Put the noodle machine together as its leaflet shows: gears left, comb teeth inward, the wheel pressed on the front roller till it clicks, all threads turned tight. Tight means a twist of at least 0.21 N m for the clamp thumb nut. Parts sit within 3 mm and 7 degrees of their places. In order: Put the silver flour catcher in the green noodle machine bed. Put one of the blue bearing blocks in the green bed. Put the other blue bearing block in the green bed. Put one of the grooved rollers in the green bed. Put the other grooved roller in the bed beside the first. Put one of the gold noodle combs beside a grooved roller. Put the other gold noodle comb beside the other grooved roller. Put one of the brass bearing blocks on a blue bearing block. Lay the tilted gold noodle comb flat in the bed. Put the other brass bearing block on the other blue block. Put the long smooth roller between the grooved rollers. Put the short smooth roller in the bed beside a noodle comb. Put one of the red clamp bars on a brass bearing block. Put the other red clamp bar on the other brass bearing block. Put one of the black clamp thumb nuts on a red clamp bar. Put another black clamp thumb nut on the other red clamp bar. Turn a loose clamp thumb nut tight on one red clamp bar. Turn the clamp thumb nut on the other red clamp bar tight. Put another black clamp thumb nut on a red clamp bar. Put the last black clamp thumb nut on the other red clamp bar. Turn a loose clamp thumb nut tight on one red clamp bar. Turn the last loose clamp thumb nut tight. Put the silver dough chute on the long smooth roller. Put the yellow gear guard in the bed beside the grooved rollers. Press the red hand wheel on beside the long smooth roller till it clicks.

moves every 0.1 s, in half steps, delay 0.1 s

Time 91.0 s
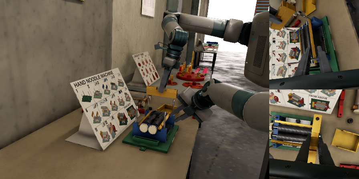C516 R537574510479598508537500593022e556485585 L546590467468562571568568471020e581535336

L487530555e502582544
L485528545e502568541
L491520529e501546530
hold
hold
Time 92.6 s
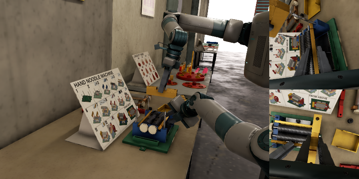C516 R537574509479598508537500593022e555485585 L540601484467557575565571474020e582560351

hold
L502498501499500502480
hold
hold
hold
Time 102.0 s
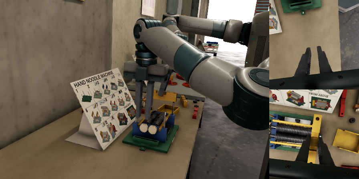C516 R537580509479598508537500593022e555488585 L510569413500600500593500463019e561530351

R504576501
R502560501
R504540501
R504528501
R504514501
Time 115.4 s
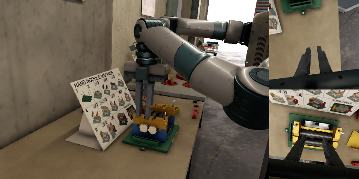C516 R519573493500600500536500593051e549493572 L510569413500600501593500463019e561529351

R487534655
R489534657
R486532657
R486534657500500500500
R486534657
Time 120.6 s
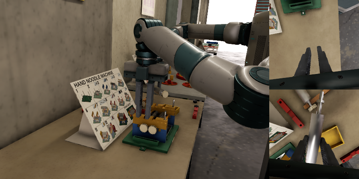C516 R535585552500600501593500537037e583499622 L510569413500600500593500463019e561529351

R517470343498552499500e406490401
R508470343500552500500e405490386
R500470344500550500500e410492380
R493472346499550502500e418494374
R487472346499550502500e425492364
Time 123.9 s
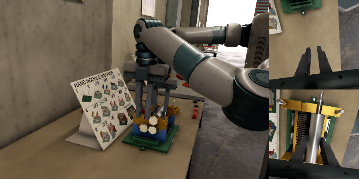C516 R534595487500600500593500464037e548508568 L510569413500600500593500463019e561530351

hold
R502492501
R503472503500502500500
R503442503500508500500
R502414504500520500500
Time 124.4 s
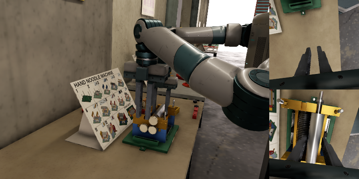C516 R534593486500600500593500464046e548507568 L510569413500600500593500463019e561530351

R497396516500534500500
R486388544500552500500
R473404577500564500500
R460448611500566500500
R453494631500562500500e541498599
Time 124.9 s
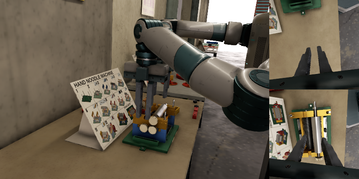C516 R531572492499600500579501439046e550495575 L510569413500600501593500463019e561530351

R448524643500556500500e546516600
R447536644500552500500e548522594
R448542643500550500500e547522583
R448544643500550500500
R447542641502550501500
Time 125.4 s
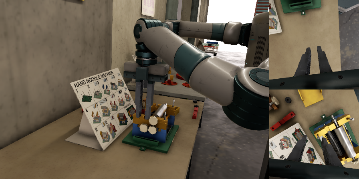C516 R520576522500600500546500411046e560496596 L510569413500600500593500463019e561530351

R447542641502550501500
R448542643502550501500
R448542643502550501500
R448542643502552501500
R447542641502550501500
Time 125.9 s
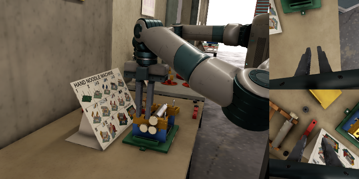C516 R508586553501600500509500400046e570502610 L510569413500600500593500463019e561530351

R447542641502550501500e518524516
R451544630500548503500e508524507
R463554601500544503500
R476554564502534501500
R488536529502520501500
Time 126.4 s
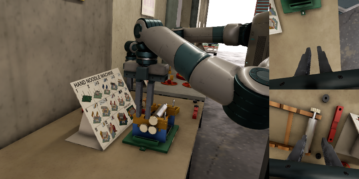C516 R497596582500600499472499404046e574508614 L510569413500600500593500463019e561530351

R495514509
hold
hold
hold
R501530498502500501505
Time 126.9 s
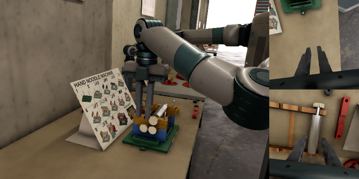C516 R495601586500600500464500407046e574511613 L510569413500600500593500463019e561530351

R501562498
R503586497
R501584498
R501558498
hold
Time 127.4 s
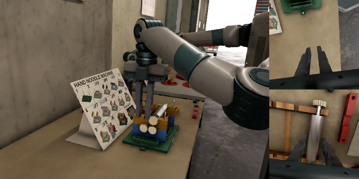C516 R495613586500600500464500407051e572517610 L510569413500600500593500463019e561530351

hold
hold
hold
R503498500
hold
hold
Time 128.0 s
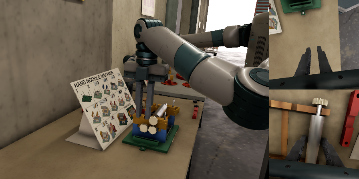C516 R495617586500600501464500407051e572519610 L510569413500600500593500463019e561530351

hold
hold
hold
R502498501
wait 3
R503496500500502500460
R503496500500502500460
R503498500500500500461
hold
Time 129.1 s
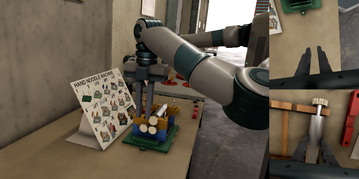C516 R495617586500600501463500407036e572519610 L510569413500600500593500463019e561530351

R503484500498502499500
R503462500498504499500
R509430492498512493500
R520402480496526489500
R543390453494538482500
R569400423496546478500
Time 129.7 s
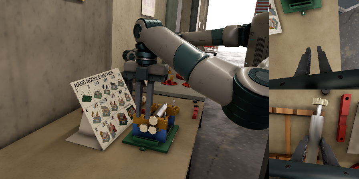C516 R497606584504600499454501411036e572515611 L510569413500600500593500463019e561530351

R587416396497548476500e491460498
R599430382498548475500e491466495
R597436375499546473500e480472483
R590434369499548470500e474478472 Le495502506
R578434364502548470500e460482455
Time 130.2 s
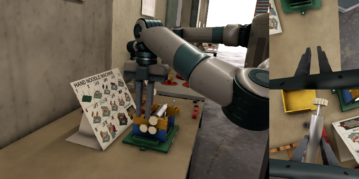C516 R515590561520598493427510433037e573506612 L510569413500600500593500463019e561530351

R565430358503548469500e453476444
R553432353506548468500
R538432348508548470500
R524432346509546468500
R510432348512544468500
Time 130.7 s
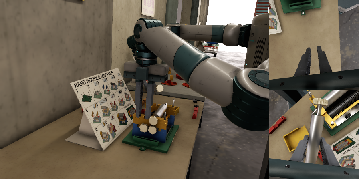C516 R527577530538591486412531464037e563502601 L510569413500600500593500463019e561530351

R499440346513544466500
R491452345516546463500
R488492358518550460500
R491544384524554457500
R497586424525550458500
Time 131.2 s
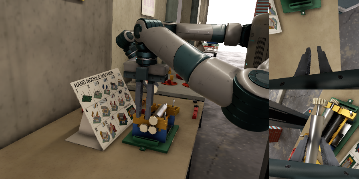C516 R526569497556580479418557501037e550500574 L510569413500600500593500463019e561530351

R503596460522538466500
R505576488514524478500
R506542500506512490500
hold
hold
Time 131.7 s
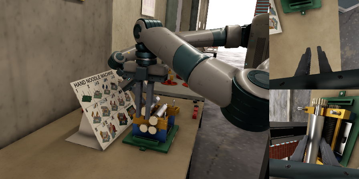C516 R525586490566571475434571526037e546515558 L510569413500600500593500463019e561530351

R503494503
hold
hold
hold
R503494505
hold
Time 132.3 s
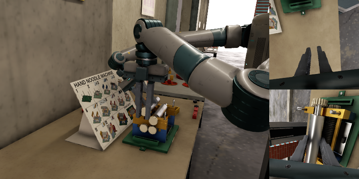C516 R525586490566571475434570526037e546515558 L510569413500600500593500463019e561530351

hold
hold
R503504500498500499500
R501514498
R503524500
R503526500
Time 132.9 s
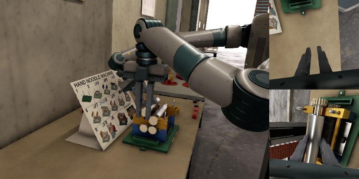C516 R525587490566571475434571526037e546516558 L510569413500600500593500463019e561530351

R503528503
R503526503
R503518503
hold
hold
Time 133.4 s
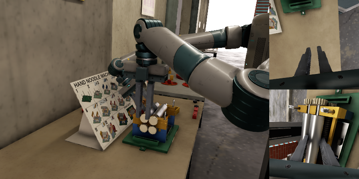C516 R525594490566571475434571526037e547520556 L510569413500600500593500463019e561530351

hold
R504498501500500500510
R504498501500500500509
hold
R503500503
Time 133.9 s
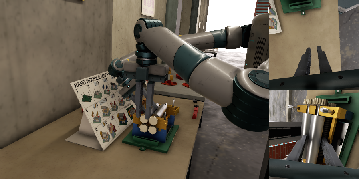C516 R526594490566571475434571526046e547520555 L510569413500600500593500463019e561530351

R496490505499500502500
R484474510499498504500
R474452512497490519500
R474434512497478540500
R478420513496466560500
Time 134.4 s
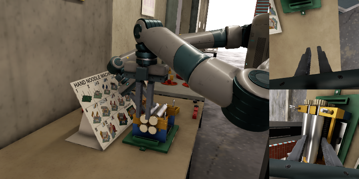C516 R523591491564572475432569524046e546517556 L510569413500600500593500463019e561530351

R481410513500458571500
R480406511503452574500
R478410510507448572500
R479436509509450566500
R483476507511456554500
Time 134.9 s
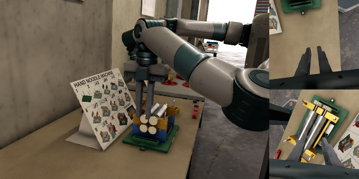C516 R518573493526596491404526498046e548491568 L510569413500600500593500463019e561530351

R490504505510470538500
R496510505506484521500
hold
hold
hold
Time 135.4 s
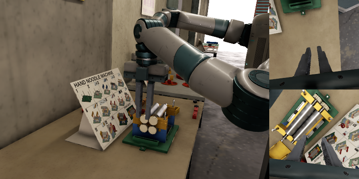C516 R515571494500600500403500477046e550482569 L510569413500600500593500463019e561530351

hold
B500501497
R502498501 B500505487
B500510472
B500515458
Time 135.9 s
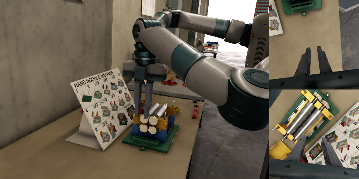C516 R515570496500600500402500480046e551482570 L508569416500600500592500461019e559530352

B500520446
B501523437
B501525430
B501526427
B501527427
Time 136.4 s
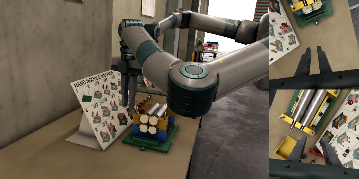C516 R521571517500600500400500502046e570482580 L496569440500600501581500441019e533530365

B501525430
B501522436
B501519446
B500515458
B500510472
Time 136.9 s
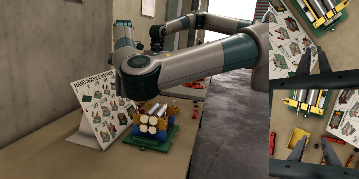C516 R531571537500600499403500525046e595482587 L489569468500600500565500424019e507530388

B500505486
hold
hold
R528498516 L512506529500510500525e492488525
R558498534 L522514561500522500500e485476545
